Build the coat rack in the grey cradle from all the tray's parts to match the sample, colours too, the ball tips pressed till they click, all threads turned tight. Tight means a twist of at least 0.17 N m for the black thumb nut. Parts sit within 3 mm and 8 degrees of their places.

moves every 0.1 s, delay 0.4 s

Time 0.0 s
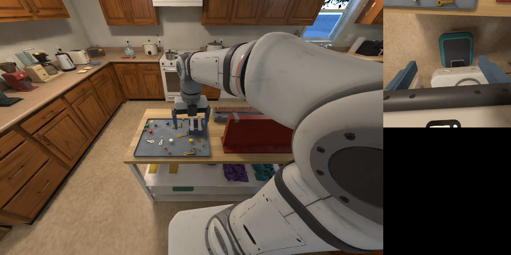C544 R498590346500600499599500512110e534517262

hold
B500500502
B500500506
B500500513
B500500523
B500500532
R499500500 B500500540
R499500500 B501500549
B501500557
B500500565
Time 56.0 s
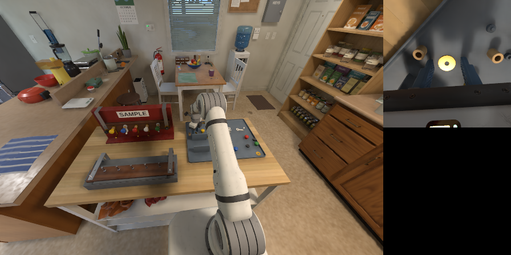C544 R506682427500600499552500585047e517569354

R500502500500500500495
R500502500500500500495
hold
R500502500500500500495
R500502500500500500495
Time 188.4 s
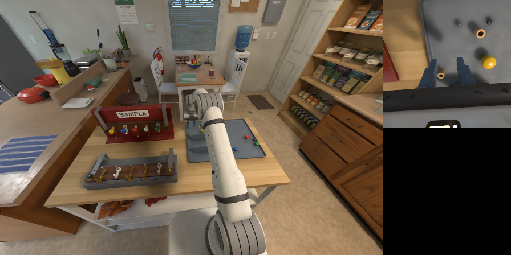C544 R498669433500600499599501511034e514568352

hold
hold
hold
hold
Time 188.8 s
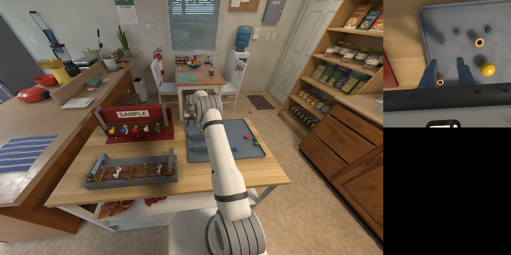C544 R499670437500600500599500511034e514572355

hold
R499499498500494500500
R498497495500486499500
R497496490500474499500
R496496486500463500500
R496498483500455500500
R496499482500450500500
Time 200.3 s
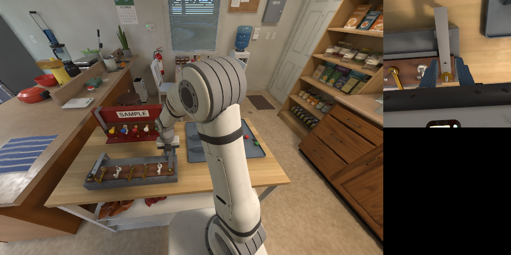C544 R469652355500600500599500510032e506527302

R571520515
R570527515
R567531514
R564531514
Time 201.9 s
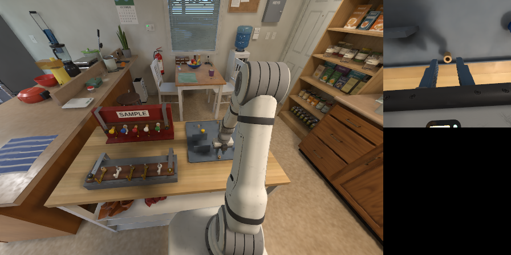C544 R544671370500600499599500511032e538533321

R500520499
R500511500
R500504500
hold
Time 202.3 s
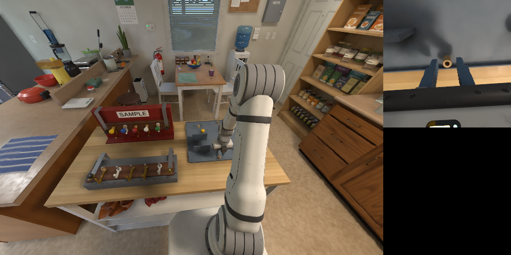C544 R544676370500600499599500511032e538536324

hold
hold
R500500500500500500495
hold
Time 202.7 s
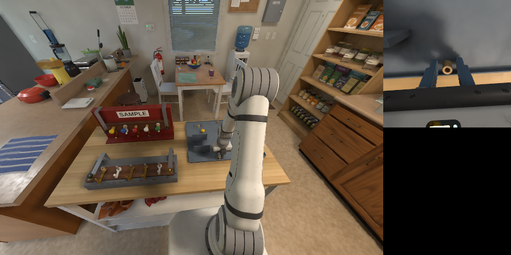C544 R544681370500600499599500511032e539539329

R500500500500500500495
R500499500500500500495
hold
R500500500500500500495
hold
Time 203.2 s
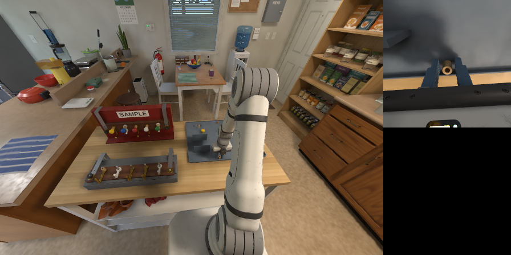C544 R544681370500600499599500511027e539539329

R500500500500500500495
hold
R500500499500500500495
R500497499
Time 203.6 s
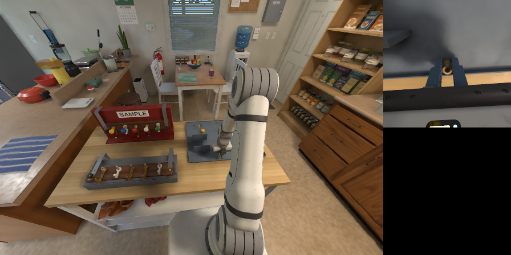C544 R544681370500600499599500511017e539539329

R500491500500500500495
R497481500500500500504
R492469499
R480458495
R465452492
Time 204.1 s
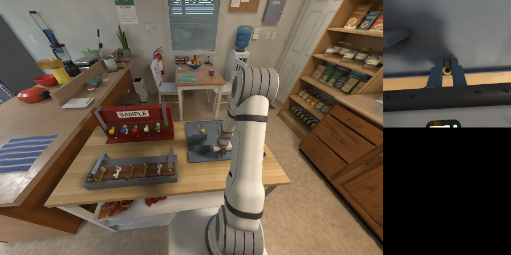C544 R544681370500600499599500511015e539539329

R450454489
R439461488
R433472486
R430483486
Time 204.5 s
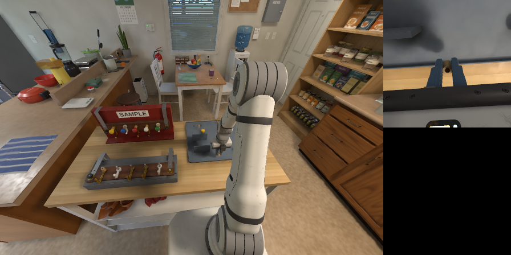C544 R542671370500600500599500511015e536532319

R429493485
R428498486500501501500
R428500485
R428501485
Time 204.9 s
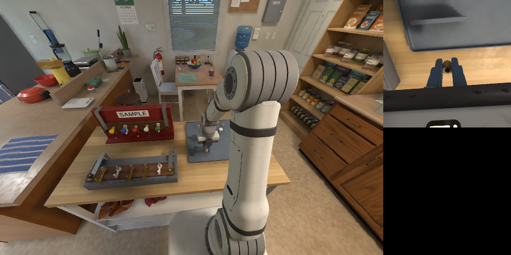C544 R520653365501600500599499511015e526524304

R428501486
R428501486
R428501485
R427501485
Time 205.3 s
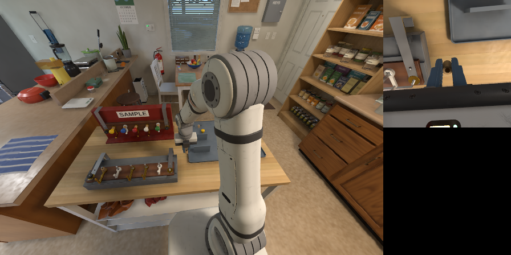C544 R488650359501600500599499510015e515524301

R427502486
R427502486
R428501486
R428501485
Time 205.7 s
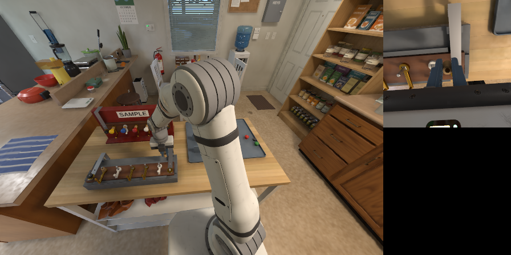C544 R462650354501600500599499510015e502528301

R431502486
R435503487500501501500
R447503490
R463503492
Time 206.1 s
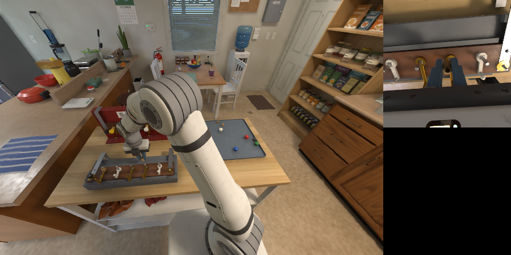C544 R429650347501600500599499510015e486535302

R480502496
R492501499
hold
hold
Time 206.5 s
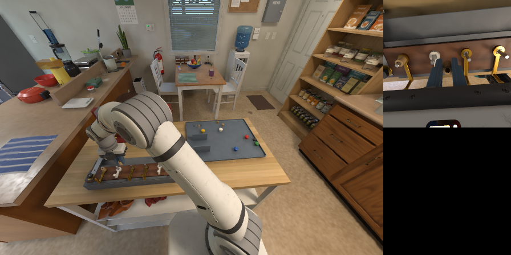C544 R403651342501600500600499509015e472545301

hold
hold
R500504500
R500508500
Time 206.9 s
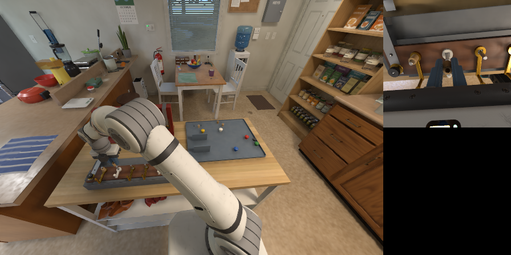C544 R398651341500600500600500509015e469547301

R500510500
R500510500
R500511500
R500513500
R500514500
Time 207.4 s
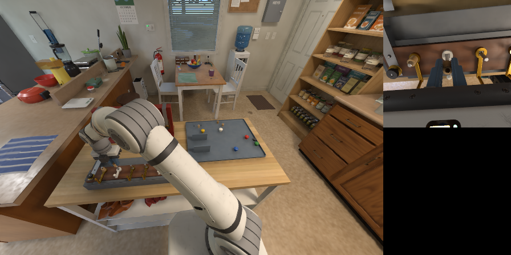C544 R398653341500600500600500509015e468548302

R500513499
R500510500
R500507500
R500504500
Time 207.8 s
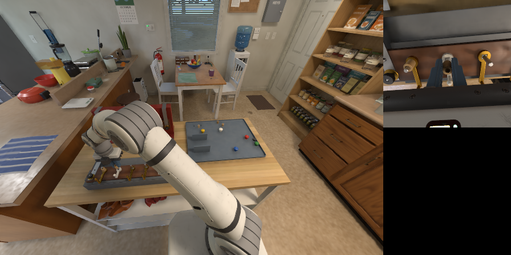C544 R398658341500600500600500509015e466550302

hold
hold
R500501500500500500517
hold
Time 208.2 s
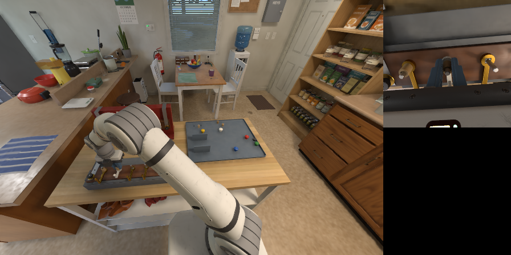C544 R398662341500600500600500509015e465552303

hold
hold
hold
hold
R500497500
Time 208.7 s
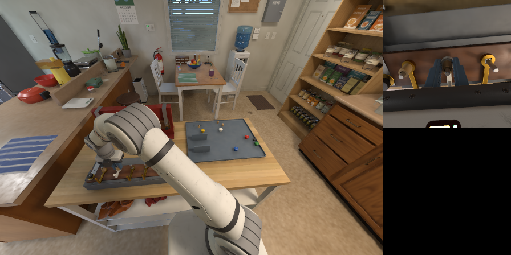C544 R398662341500600500600500509024e465552303

R500492500
R500482500
R500471500
R505461503
R513455507
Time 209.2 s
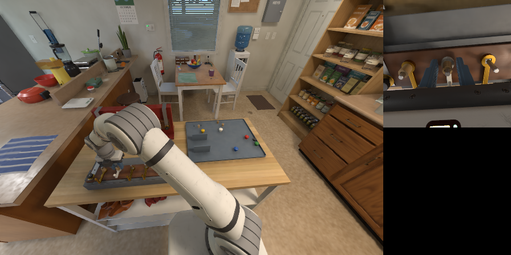C544 R398662341500600500600500509032e465552303

R525456515499501499500
R538463524499502499500
R549475533500503500500
R555486537500503500500
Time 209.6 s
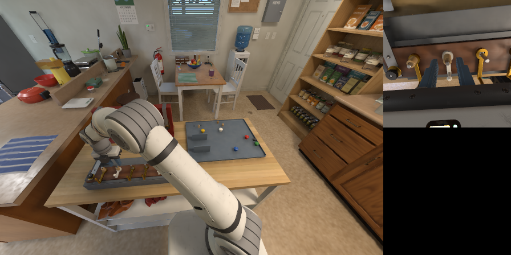C544 R399652341500600500600500509032e469547301

R557494539500503500500
R556499540500503499500
R555500542500503499500
R554500542500503499500
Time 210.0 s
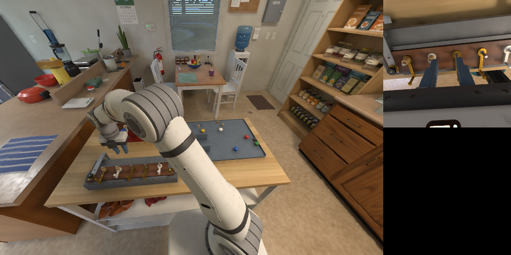C544 R413636351500600500600500507032e481538302

R554500543500504500500
R553500544501503500500
R552500545501503499500
R551500546500503499500
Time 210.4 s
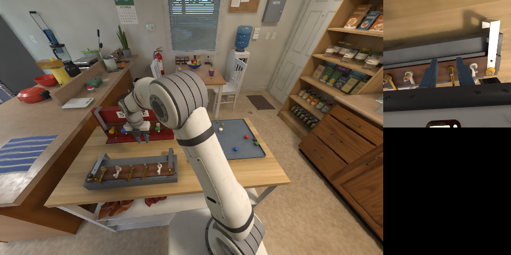C544 R436635367500600499600500503032e493534307

R550500547500503500500
R550500548501503500500
R549501548501503499500
R548503549500503499500
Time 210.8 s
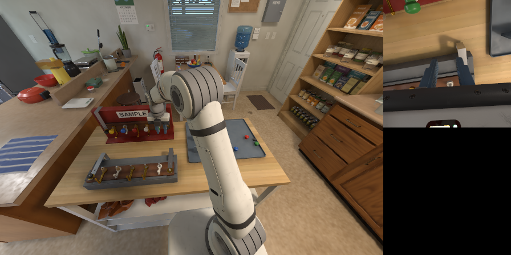C544 R458635385500600499600500498032e501534315

R547509550500503500500
R546516551500503500500
R544524550501503500500
R542531550501503499500
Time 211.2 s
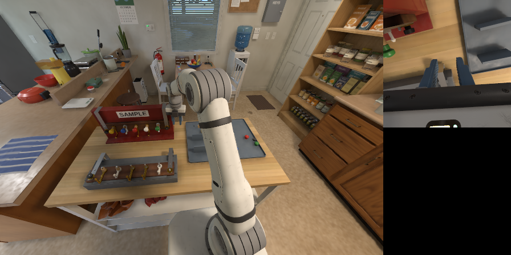C544 R479635405500600499600500494032e509539325

R538537547501503499500
R533542543501503500500
R525544533
R516544521500501500500
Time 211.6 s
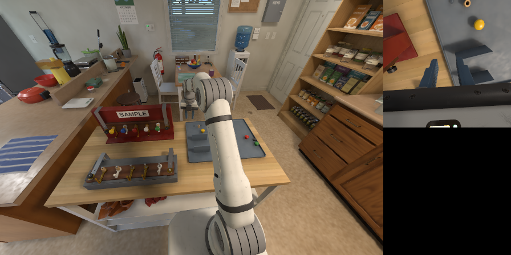C544 R498641425500600499599500489032e516551340

R507539510
R501533503
R500524500
R500516499
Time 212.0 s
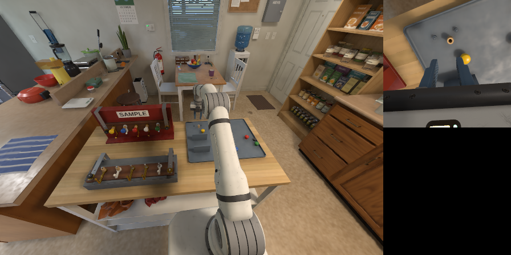C544 R512658442500600499599500486032e521571355

R500508500
hold
hold
hold
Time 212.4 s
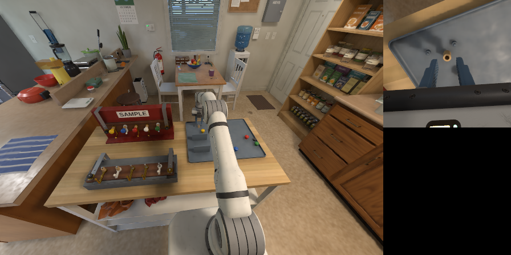C544 R514671445500600498599500485032e522580359

R499507500
R500514500
R500518499
R500514499
R500507500
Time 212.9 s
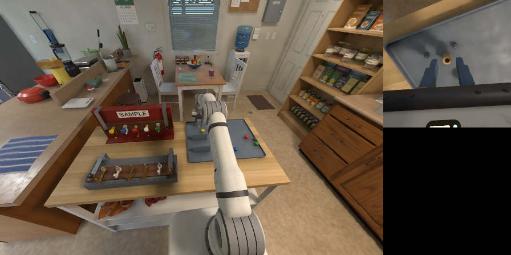C544 R514674445500600499599500485032e522581360

R500502500
hold
hold
hold
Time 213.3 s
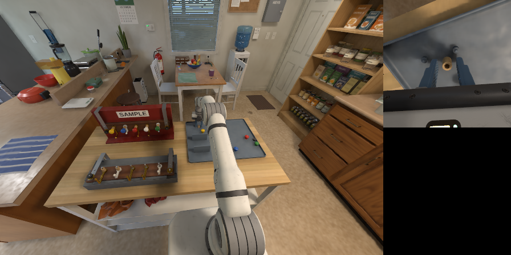C544 R514680445500600499599500485032e522584361

hold
R500500500501500500495
hold
R500500500500500500495
R500500500500500500495
R500500500500500500495
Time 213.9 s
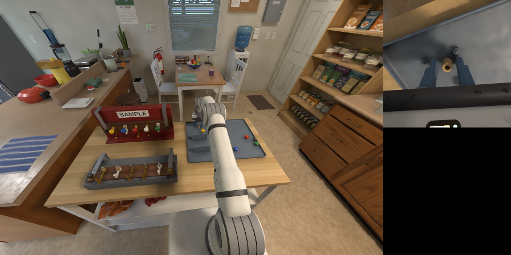C544 R514680445500600499599500485032e522585361

R500499499500500500495
R500499499500500500495
R500500500500500500495
R500500500
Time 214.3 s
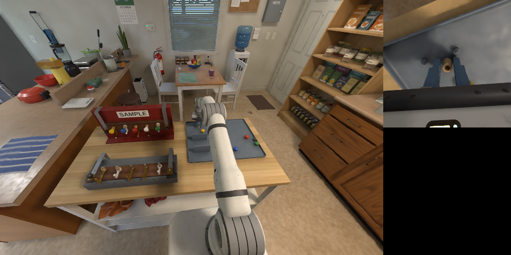C544 R514681445500600499599500485022e522585361

R500500500500500500495
R500497500500500500504
R500492500
R500482500
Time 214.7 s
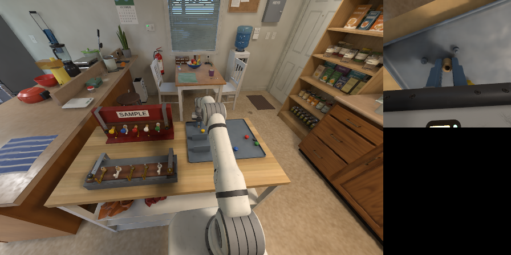C544 R514680445500600500599500485016e522584361

R500470499
R498459497
R495451493
R486448485
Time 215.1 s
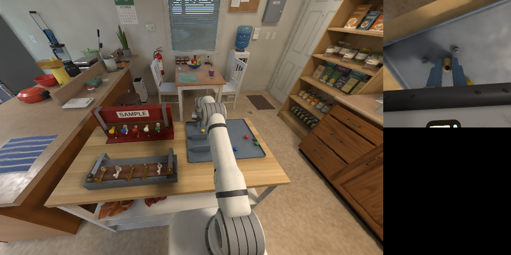C544 R514680445500600499599500485016e522584361

R476447474499498500500
R466450464499497500500
R461454458500497500500
R458463454500497500500
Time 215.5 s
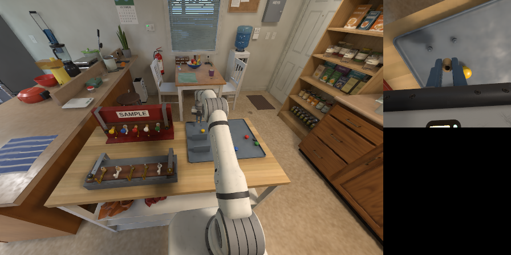C544 R513667445500600500599500485016e522575357

R455471451499497500500
R453481450499497500500
R452491449499497500500
R452497448499496500500
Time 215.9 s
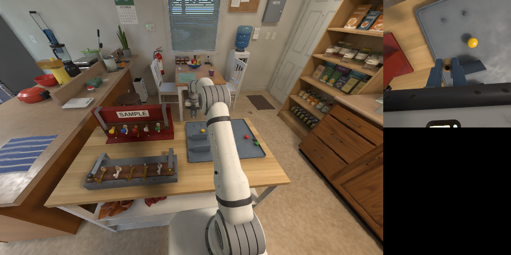C544 R500644431500600500599500489016e516556344

R452500448499496500500
R452500449500496501500
R452500449500497501500
R452499449499497500500
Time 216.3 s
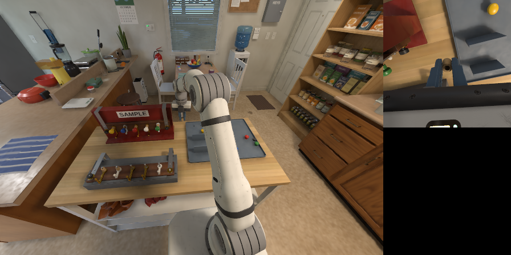C544 R484635413501600500600499492016e509542329

R452500449499497500500
R452504449499496500500
R452509448500496501500
R453516449500497501500
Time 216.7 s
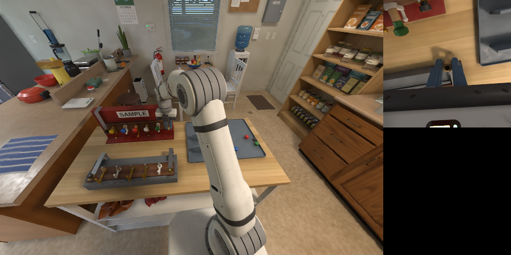C544 R462635389501600500600499498016e502535317

R453523450500497501500
R455527452499497500500
R458527455499497500500
R466522464499497501500
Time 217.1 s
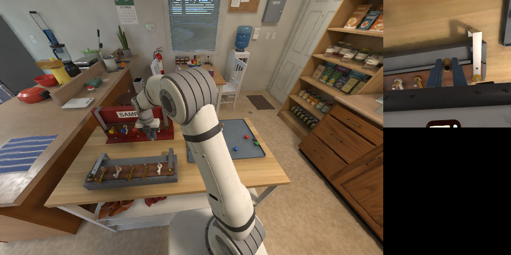C544 R442637368501600499600499503016e495533307

R477515475500498501500
R488508487
R495503495
hold
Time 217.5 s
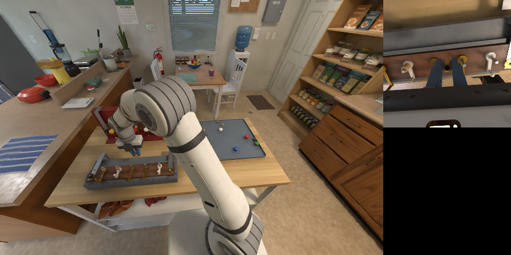C544 R425645350501600499600499507016e484536302

hold
hold
hold
R500503500
